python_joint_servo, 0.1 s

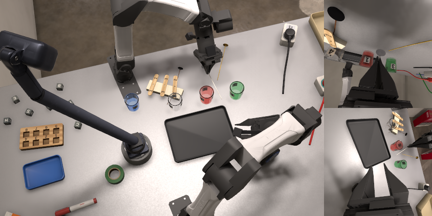R joints 14 18 93 79 51 23, 303 -116 141, -27 58 -77, 29 81 51, 30. L joints 13 7 117 52 52 -79, 334 161 47, -8 -62 -78, 100 -8 -4, 2. Camera -25 -482 1280, 11 42 -90, 92 -39 -6
right.servo_j([0.242, 0.308, 1.615, 1.373, 0.892, 0.399])
right.gripper.move(0.030)
left.servo_j([0.232, 0.116, 2.041, 0.903, 0.899, -1.378])
left.gripper.move(0.002)

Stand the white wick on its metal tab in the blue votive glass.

left.servo_j([0.188, 0.083, 1.994, 1.002, 0.760, -1.422])
